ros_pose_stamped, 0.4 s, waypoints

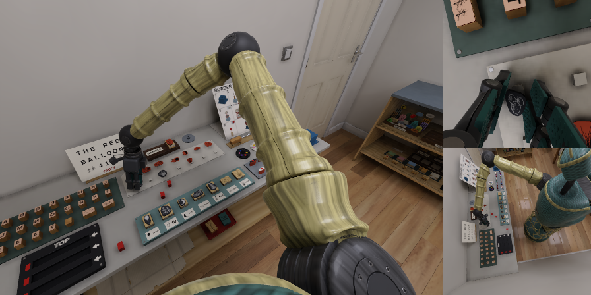R 771 -110 27, -3 24 -97, 81 -57 -16, 28. Base. Head -40 40. Camera 116 -55 682, 59 -49 -64, -64 -77 0
pose: {position: {x: 0.7709, y: -0.1097, z: 0.0270}, orientation: {x: -0.884, y: -0.452, z: -0.044, w: 0.114}}
gripper: {position: 0.0281}
base: {forward: 0.0000, left: 0.0000, turn_left: 0.000}
head: {pan: -0.696, tilt: 0.701}

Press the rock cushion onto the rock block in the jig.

pose: {position: {x: 0.7446, y: -0.1450, z: 0.0628}, orientation: {x: -0.884, y: -0.452, z: -0.044, w: 0.115}}
gripper: {position: 0.0215}
